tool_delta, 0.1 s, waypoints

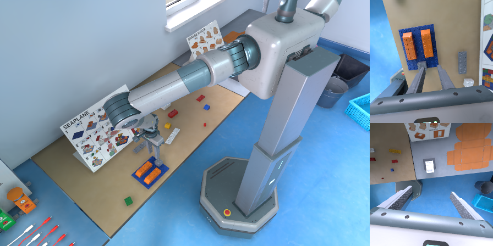R 510 618 1471, 0 100 0, 81 0 59, 128. L -164 1102 781, 0 100 0, -77 0 64, 41. Base. Camera 1168, 0 74 67, 100 0 0

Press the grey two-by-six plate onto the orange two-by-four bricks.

R501500500 L487603506500499499506 B500500500
